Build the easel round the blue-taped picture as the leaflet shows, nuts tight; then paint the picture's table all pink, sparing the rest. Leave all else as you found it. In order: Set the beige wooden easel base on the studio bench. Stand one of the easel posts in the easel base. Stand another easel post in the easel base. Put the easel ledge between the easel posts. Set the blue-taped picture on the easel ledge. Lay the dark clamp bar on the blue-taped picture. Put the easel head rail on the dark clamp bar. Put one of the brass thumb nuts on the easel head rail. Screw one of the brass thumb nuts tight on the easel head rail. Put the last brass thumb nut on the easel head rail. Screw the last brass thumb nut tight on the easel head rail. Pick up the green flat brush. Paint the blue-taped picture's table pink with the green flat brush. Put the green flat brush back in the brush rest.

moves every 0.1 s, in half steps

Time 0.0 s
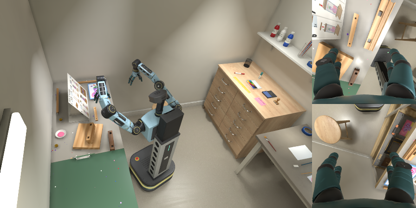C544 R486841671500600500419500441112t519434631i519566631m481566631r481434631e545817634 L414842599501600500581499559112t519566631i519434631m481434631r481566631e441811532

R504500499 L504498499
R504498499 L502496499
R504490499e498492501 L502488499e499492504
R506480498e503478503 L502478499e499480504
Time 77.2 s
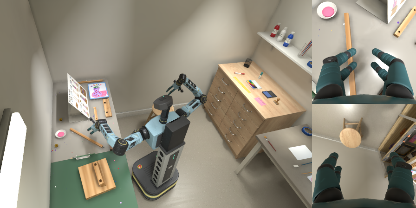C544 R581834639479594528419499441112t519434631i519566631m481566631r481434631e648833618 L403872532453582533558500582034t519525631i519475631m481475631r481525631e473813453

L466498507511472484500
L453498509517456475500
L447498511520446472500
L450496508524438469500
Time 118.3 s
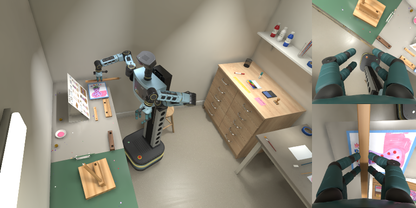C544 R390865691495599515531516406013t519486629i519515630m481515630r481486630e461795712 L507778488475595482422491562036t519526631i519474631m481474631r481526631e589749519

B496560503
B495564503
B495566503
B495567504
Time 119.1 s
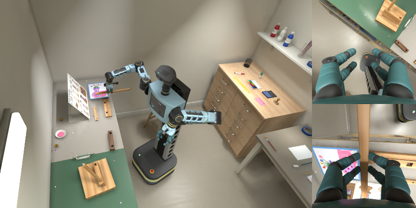C544 R423865648495599515532516407013t519486629i519515630m481515630r481486630e493795671 L544778447475595482421491561036t519526631i519474631m481474631r481526631e626749480

B497539502
B498528502
B499517501
hold
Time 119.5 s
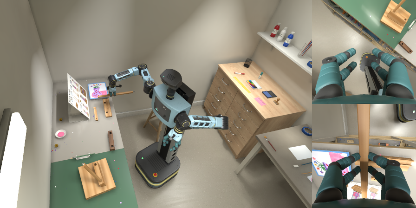C544 R430864640495599515533516407013t519486629i519515630m481515630r481486630e501795661 L552778439475595482421491560036t519526631i519474631m481474631r481526631e635749471

hold
hold
hold
hold
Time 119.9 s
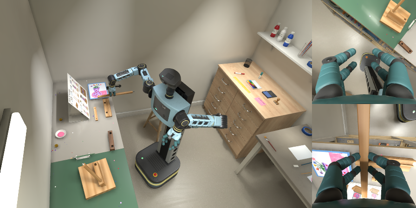C544 R429865641495599515533515407013t519486629i519515630m481515630r481486630e502795661 L551778440476595481421492561036t519526631i519474631m481474631r481526631e635749471

R504494492500498500500
R501490472499492503500
R499484446497482505500
R497476415496470508500
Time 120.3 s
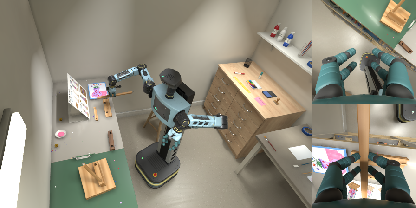C544 R429863634492599513539515409013t519486629i519515630m481515630r481486630e501795660 L551778440475595481421491561036t519526631i519474631m481474631r481526631e635749471

R499470393496462508500i500461472m500461472
R500466384497458509500e470502491
R499466387497456509500e467506490
R498466391497456511500
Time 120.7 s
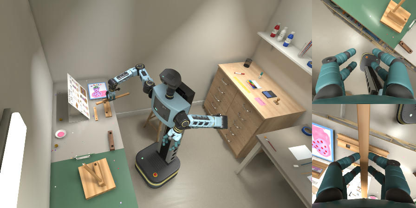C544 R428858614484598509560517422013t519486629i519515630m481515630r481486630e496795659 L551778439476595481421491560036t519526631i519474631m481474631r481526631e635749471

R497468394497456511500
R498470396498456513500
R499470399500456513500
R499470401501456515500
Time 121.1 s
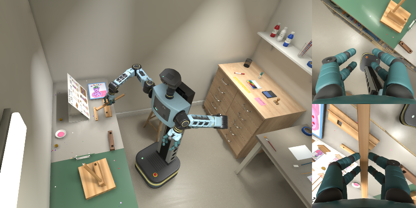C544 R427852596474597503577523441013t519486629i519515630m481515630r481486630e488794656 L551778440475595481421491561036t519526631i519474631m481474631r481526631e635748471

R498472404502456514500
R499474406503456516500
R499474408503456516500
R499472408506458517500
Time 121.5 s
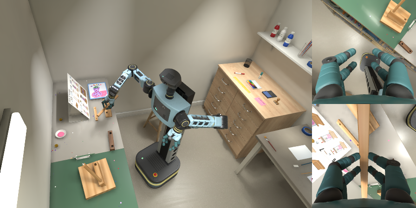C544 R426848579465594497588532464013t519486629i519515630m481515630r481486630e479792650 L551778439475595481421491561036t519526631i519474631m481474631r481526631e635748471

R500474410506458517500
R500474410506458519500
R499476412506460519500
R499476414508460518500
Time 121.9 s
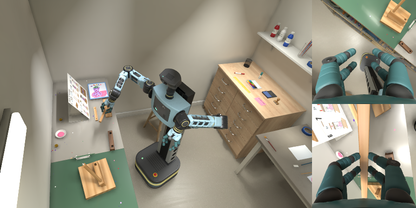C544 R426843562456590491590543489013t519486629i519515630m481515630r481486630e469791642 L551778439475595481421491560036t519526631i519474631m481474631r481526631e635748471

R499476414511460520500
R500476416511460522500
R500476416511460522500e459486440
R498478417511462522500e461484439
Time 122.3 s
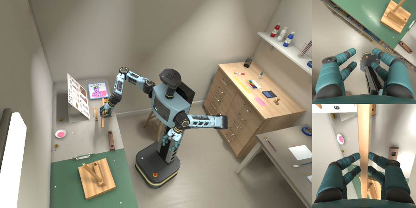C544 R425839546448585486583553514013t519486629i519515630m481515630r481486630e460790632 L551778439475595481421491560036t519526631i519474631m481474631r481526631e635748471

R498478417512462523500e464486434
R499480418514464523500e467486431
R499480418514464523500
R499482418514464525500
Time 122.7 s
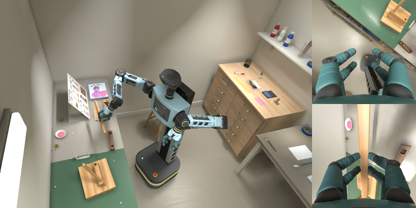C544 R424836531441578481570561537013t519486629i519515630m481515630r481486630e454787620 L551778439476595481421491560036t519526631i519474631m481474631r481526631e635749471

R499484420516464524500t500522490i500461471r500536478
R499484420517464526500
R499482420517466526500
R499484420517468526500
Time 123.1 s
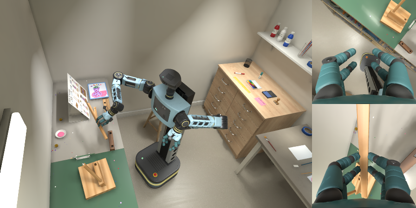C544 R423833516434571476550565557013t519485630i519514630m481515630r481485630e450785607 L551778439475595481421491560036t519526631i519474631m481474631r481526631e635749471

R499486420518468528500
R497488421519468527500
R498488423519468527500
R498488423520470529500
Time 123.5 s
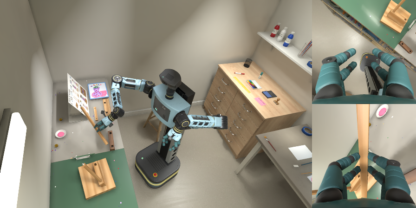C544 R422831501428563470526563573013t519485630i519514630m481514630r481485630e449783594 L551778439475595481421491560036t519526631i519474631m481474631r481526631e635749471

R498490423520472529500
R498492423521472531500
R498494423523472531500
R497496425523474531500
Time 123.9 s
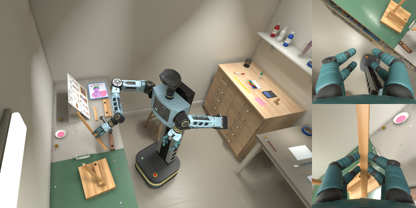C544 R422830487423554466502555584013t519485630i519514630m481514630r481485630e451782581 L552778439475595481421491560036t519526631i519474631m481474631r481526631e635749471

R497496425523476531500
R497498425523476531500
R496500423524476530500e528496426
R496504423525478532500
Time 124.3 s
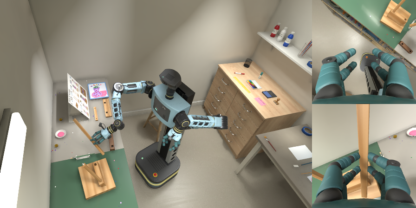C544 R421829472419545462480540590013t519485630i519514630m481514630r481485630e455782568 L552778439475595481421491560036t519526631i519474631m481474631r481526631e635749471

R496506423523478532500
R499510425523480532500
R497514425525480532500
R496520423526482534500
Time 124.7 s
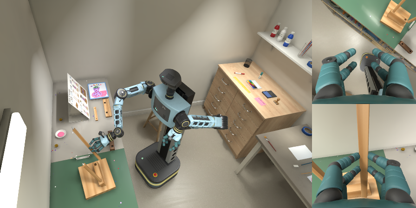C544 R420831458416535458463520591013t519485630i519514630m481514630r481485630e462784554 L552778439475595481421491560036t519526631i519474631m481474631r481526631e635749471

R495522426526484534500
R497522438520486529500
R498518456515490520500
R499510477508494512500
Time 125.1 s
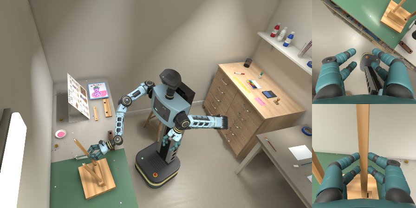C544 R419835446414527456454501589013t519485630i519514630m481514630r481485630e471791543 L552778439475595482421491560036t519526631i519474631m481474631r481526631e635749471

hold
R499502503
hold
R499500504
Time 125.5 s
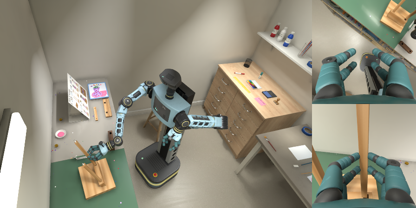C544 R419835446414526455454500589013t519485630i519514630m481514630r481485630e473793542 L552778439475595481421491561036t519526631i519474631m481474631r481526631e635749471

hold
hold
R500498506t500523489i500462472r500537476
R499498509
hold
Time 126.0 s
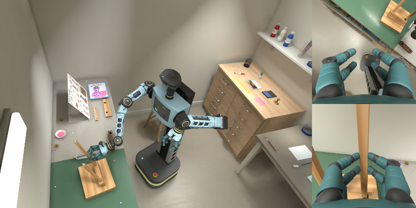C544 R419835446414526455454500589013t519485630i519514630m481514630r481485630e472793542 L552778439475595482421491560036t519526631i519474631m481474631r481526631e635749471

hold
hold
R501504508
R500510513
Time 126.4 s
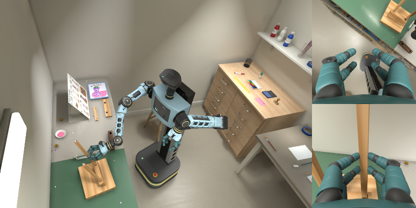C544 R419836447414526455454500589013t519485630i519514630m481514630r481485630e472793542 L552778439475595482421491560036t519526631i519474631m481474631r481526631e635749471

R500510513
hold
hold
hold
Rt500526486i500463475m500463475r500538475
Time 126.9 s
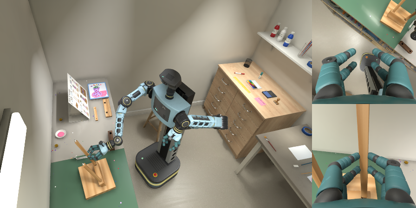C544 R419837448414526455454500589013t519485630i519514630m481514630r481485630e471793543 L552778439475595482421491560036t519526631i519474631m481474631r481526631e635749471

R501502504
R504506505
R504510505
R504510505
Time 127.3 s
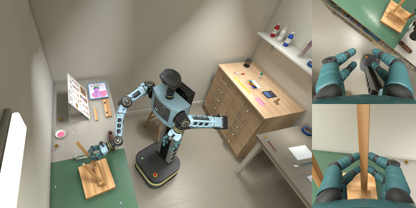C544 R419839448414526455454500589013t519485630i519515630m481514630r481485630e471793543 L552778439475595482421491560036t519526631i519474631m481474631r481526631e635749471

R504510505
R504510505
R506512504
R506514504499502498500
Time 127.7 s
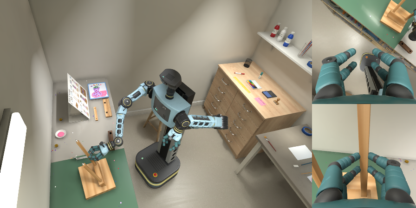C544 R420840448414525455454500589013t519486629i519515630m481514630r481485630e472795543 L552778439475595482421491560036t519526631i519474631m481474631r481526631e635749471

R506516504
R506522504
R504516505
R506514506
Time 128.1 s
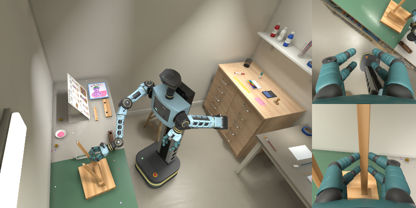C544 R420843448414525456454501589013t519486629i519515630m481515630r481486630e472796542 L551778439475595482421491560036t519526631i519474631m481474631r481526631e635749471

R506512506
R506512506
R504514507
R506516506
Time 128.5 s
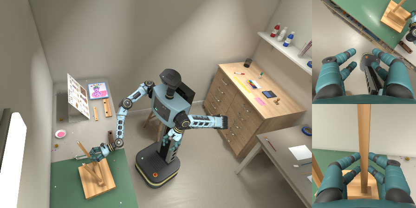C544 R421845449414525456454501589013t519486629i519515630m481515630r481486630e472797542 L552778439475595482421491560036t519526631i519474631m481474631r481526631e635749471

R506516504
R506514504
R506514506
R506512506
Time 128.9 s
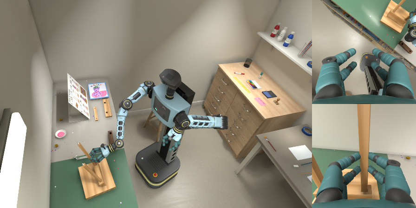C544 R421847449414525456454501589013t519486629i519515630m481515630r481486630e473799542 L552778439475595482421491560036t519526631i519474631m481474631r481526631e635749471

R506514506
R508516506
R508520506
R499498503500500500500
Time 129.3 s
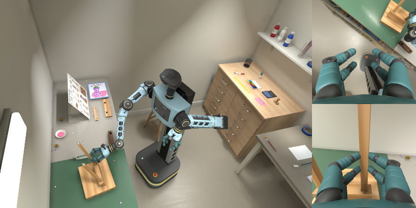C544 R421848449414525456455501589013t519486629i519515630m481515630r481486630e473800542 L552778439475595481421491560036t519526631i519474631m481474631r481526631e635749471

hold
R499494503
hold
hold
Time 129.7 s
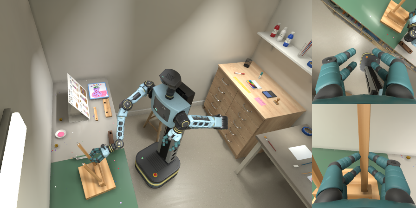C544 R421848449414525456455501589013t519486629i519515630m481515630r481486630e473799542 L552778439475595482421491560036t519526631i519474631m481474631r481526631e635749471

hold
R501498504498498501500
R502502506498494501500
R502504508497490499500
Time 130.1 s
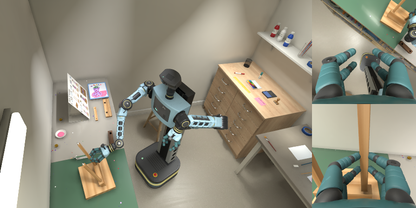C544 R421848449415525454453502588013t519486629i519515630m481515630r481486630e473799542 L552778439475595482421491560036t519526631i519474631m481474631r481526631e635749471

R501508508497490499500
R502510506499496498500
R503508503502504499500
R503506503503510501500
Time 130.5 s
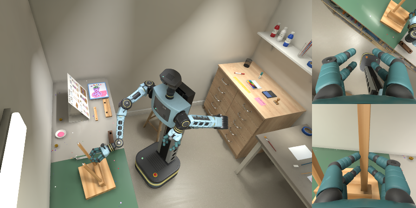C544 R421848449415525453452502588013t519486629i519515630m481515630r481486630e471799543 L552778439475595482421491560036t519526631i519474631m481474631r481526631e635749471

R503506501503514501500
R503504501503514501500
R503502501503514501500
R504502505503508501500
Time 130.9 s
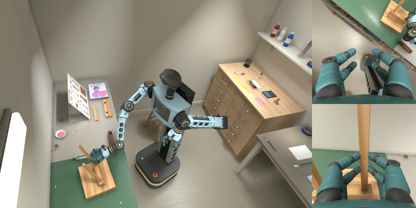C544 R421849448412525460459500591013t519486629i519515631m481515631r481486630e476802540 L552778439475595482421491560036t519526631i519474631m481474631r481526631e635749471

R504502505500500500500
R502502508498494501500
R501504508497490499500t500524487i500461473m500461473r500536476
hold
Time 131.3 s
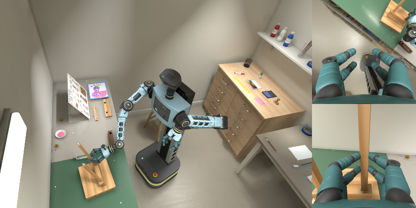C544 R421849449413525456455501589013t519486629i519516631m481515631r481486630e475801541 L552778439475595482421491561036t519526631i519474631m481474631r481526631e635749471

hold
hold
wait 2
R504508505
R504512505
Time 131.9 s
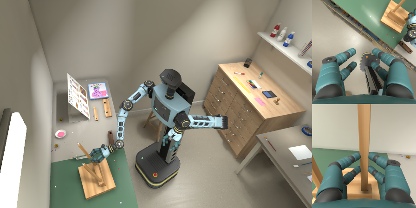C544 R421849449414525456455501589013t519486629i519516631m481515631r481486630e474801542 L552778439475595482421491560036t519526631i519474631m481474631r481526631e635749471

R504516505
R506518506
R504518507
R504516507
